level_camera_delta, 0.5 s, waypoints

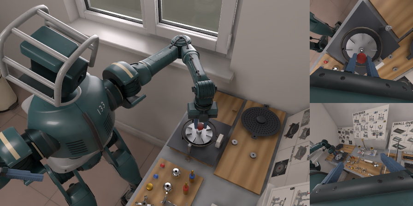R -293 536 212, 88 47 8, 4 10 -99, 110. L 138 866 659, 0 100 0, 100 0 0, 27. Base. Camera 994, -4 74 68, 100 6 0

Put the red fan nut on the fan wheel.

R500500500 L499506503500500500473 B500500500
